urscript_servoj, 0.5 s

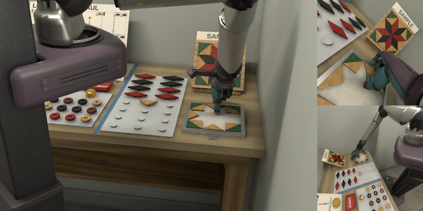R joints 43 88 41 87 -10 4 -79, 568 12 6, 4 4 -100, 69 72 6, 21, tips 17 22 106, 17 72 108, 6 43 74, -10 40 66, -21 39 59. Torso joints 900. Base. Camera -315 -735 608, 57 68 -46, 76 -65 0
servoj([0.7495, 1.5384, 0.7129, 1.5226, -0.1692, 0.0628, -1.3764])
rq_move(199)
set_thumb([0.017, 0.022, 0.106])
set_index([0.017, 0.072, 0.108])
set_middle([0.006, 0.043, 0.074])
set_ring([-0.010, 0.040, 0.066])
set_little([-0.021, 0.039, 0.059])
set_torso([0.900])
set_base([0.000, 0.000, 0.0000])

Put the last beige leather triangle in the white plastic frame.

servoj([0.6938, 1.4406, 0.6757, 1.7276, -0.1302, -0.0961, -1.3209])
rq_move(198)
set_thumb([0.017, 0.021, 0.107])
set_base([0.000, 0.000, 0.0001])
